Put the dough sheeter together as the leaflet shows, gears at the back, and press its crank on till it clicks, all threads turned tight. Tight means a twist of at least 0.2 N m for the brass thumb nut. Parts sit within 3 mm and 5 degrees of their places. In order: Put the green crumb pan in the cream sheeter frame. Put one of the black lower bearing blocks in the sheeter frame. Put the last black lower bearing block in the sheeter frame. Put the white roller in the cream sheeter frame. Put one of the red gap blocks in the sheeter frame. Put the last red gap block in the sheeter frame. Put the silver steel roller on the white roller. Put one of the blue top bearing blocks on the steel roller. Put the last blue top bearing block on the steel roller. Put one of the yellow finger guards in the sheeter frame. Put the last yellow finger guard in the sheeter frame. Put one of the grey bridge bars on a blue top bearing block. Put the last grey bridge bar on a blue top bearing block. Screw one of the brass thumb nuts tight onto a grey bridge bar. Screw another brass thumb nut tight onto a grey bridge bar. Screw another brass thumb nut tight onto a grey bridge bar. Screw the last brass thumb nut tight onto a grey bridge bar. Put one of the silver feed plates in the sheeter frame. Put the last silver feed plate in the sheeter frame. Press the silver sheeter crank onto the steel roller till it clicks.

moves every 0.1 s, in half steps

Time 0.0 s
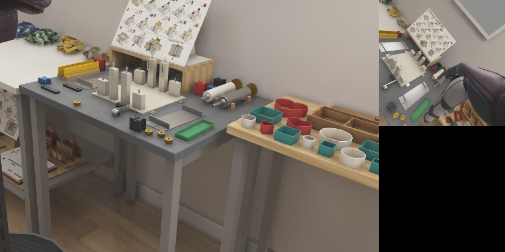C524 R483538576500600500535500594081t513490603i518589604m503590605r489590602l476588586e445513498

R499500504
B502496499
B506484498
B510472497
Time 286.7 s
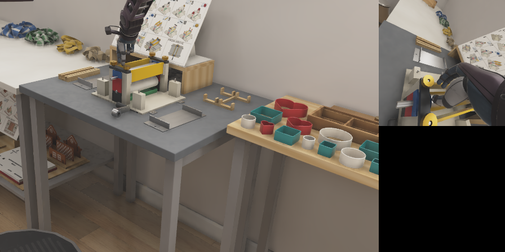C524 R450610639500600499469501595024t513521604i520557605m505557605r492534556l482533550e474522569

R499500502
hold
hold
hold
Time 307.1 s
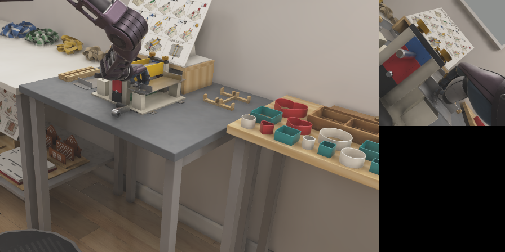C524 R469625622534584542529448580000t513532604i517546606m503544605r490543602l478540592e468558535

R497508501i499483493r500498499
hold
R498502499
hold
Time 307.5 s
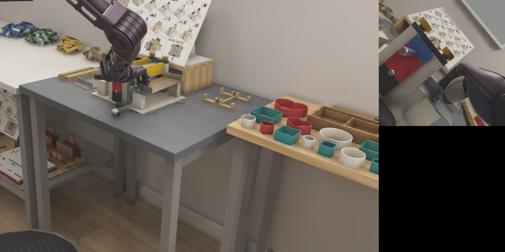C524 R469626622534584542529448580000t513533604i517546606m503544605r489542602l478540592e467559536

hold
R497500501500500500500t499515494i499487495m500498499r500499500
Rt499505498i500495498m500499499
Rt500499500i500501500m500501500r500501500l500501500
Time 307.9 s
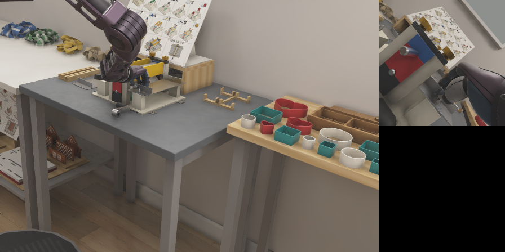C524 R468626622533584542530448580001t514532604i517547606m503544605r489543602l478540592e467559536

Rt500497500i500503500m500503500r500504500l500503500
Rt500496500i500505500m500505500r500506501l500504500
Rt499494500i500508499m500507500r500509500l499513501
Ri500505499
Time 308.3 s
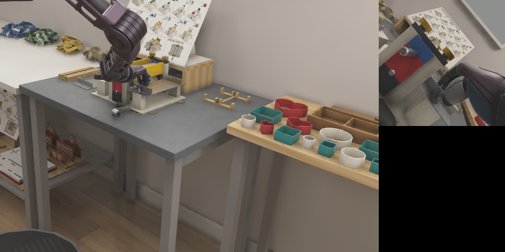C524 R468626622533584542529448580011t514528604i517553606m503550605r489550603l477548592e467559536

Ri500501499l500508500
Rt499496501l500503499
Rt499495501
hold
hold
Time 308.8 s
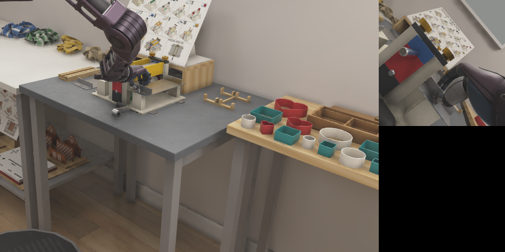C524 R468626623533584542529448580013t513527604i517553605m503552605r489553602l477554591e467559536

R500484500t498494502e511486500
R500466500
R497448501
R497436501t500503500
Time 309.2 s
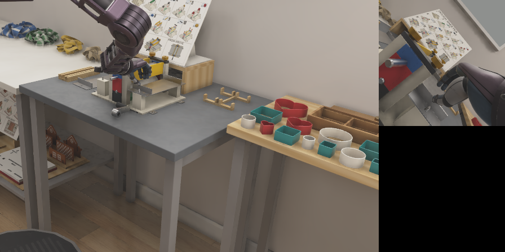C524 R469618622534584542530448580019t512521605i517553605m503552605r489553602l477554591e470555535

R497422501t501505499e527456487
R497418501t501505499e528450489
R497432503
R499454504
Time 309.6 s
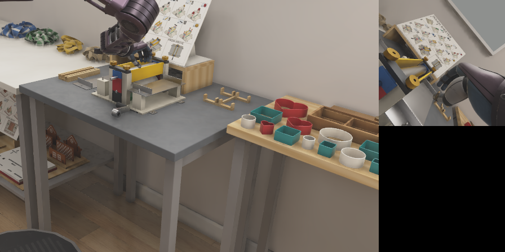C524 R468603622533584542529448580014t512526605i517553605m503552605r489553602l477554591e475547532

R499476502
hold
hold
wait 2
B500501501
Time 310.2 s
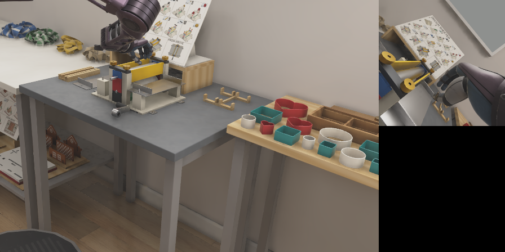C524 R469601622533584542529448580014t512526604i517553605m503552605r489553602l477554591e475545532

B499508510
B497520526
B494532543
R489498511 B492541556
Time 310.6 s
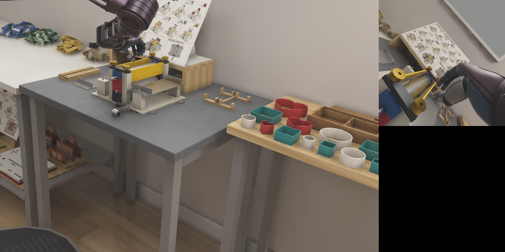C524 R458601635530584545524448582014t512526604i517553605m503552605r489553602l477554591e471545546

B492545561
B492542557
B493536549
B495525535
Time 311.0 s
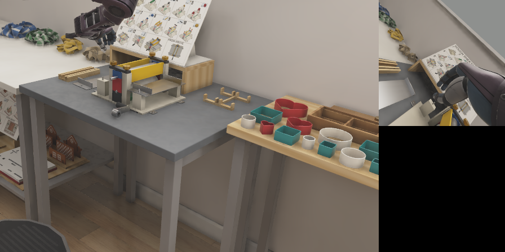C524 R428601663522584549509448585014t512526604i517553605m503552605r489553602l477554591e457545575

B498512516
hold
hold
hold
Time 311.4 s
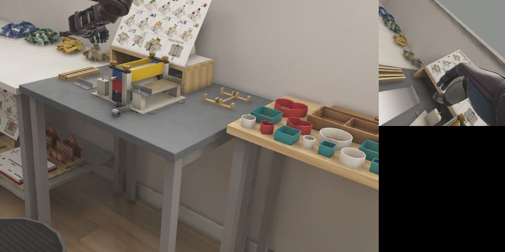C524 R423601665521584550507448585014t512526604i517553605m503552605r489553602l477554591e454545580

hold
hold
hold
hold
